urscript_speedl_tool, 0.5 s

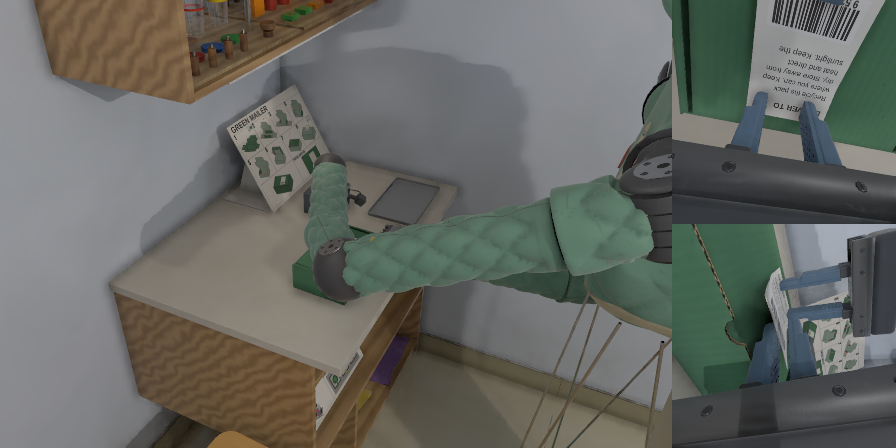R 75 950 1345, -86 21 46, -19 -98 10, 10. L -9 958 1392, 0 100 0, -47 0 -88, 32. Base. Camera 1048, 0 55 84, 100 -1 0

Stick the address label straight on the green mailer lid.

speedl(in_tool([-0.005, -0.040, -0.097, 0.14, 0.00, 0.00]), a=5) # right
rq_move(232) # right
speedl(in_tool([0.001, 0.000, 0.000, 0.00, 0.00, 0.00]), a=5) # left
rq_move(181) # left
set_base([0.000, 0.000, 0.000])
